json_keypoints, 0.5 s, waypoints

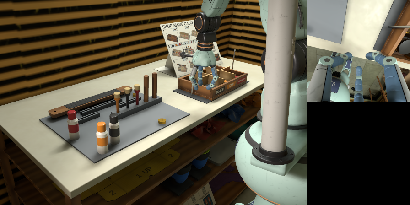R 332 -112 108, 0 -1 -100, -23 -97 1, 40, tips 0 -28 147, 24 14 146, -24 14 147. Base. Camera -281 782 527, 64 -64 -43, -70 -71 2
{"arm": {"points": [332.0, -110.2, 228.3, 338.3, -82.9, 107.9, 324.9, -141.0, 108.8], "thumb": [0.0, -28.2, 146.6], "index": [24.0, 14.1, 146.4], "middle": [-23.8, 13.9, 146.7]}, "base": [0.0, 0.0, 0.000]}

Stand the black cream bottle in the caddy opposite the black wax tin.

{"arm": {"points": [312.8, 87.2, 248.5, 318.9, 116.2, 128.4, 305.3, 57.6, 128.6], "index": [24.2, 14.4, 146.5], "middle": [-24.1, 13.8, 146.6]}, "base": [0.1, 0.1, 0.000]}
